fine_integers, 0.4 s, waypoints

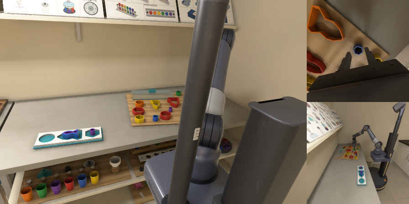R 474 -351 57, 1 0 -100, -73 -69 0, 43. Base. Camera -360 388 558, 82 -37 -44, -38 -92 7
47390,-35111,5697,28834,-12433,110,4310,0,0,0

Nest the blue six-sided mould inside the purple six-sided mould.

47356,-35209,4147,28294,-13612,95,3610,2,-13,0
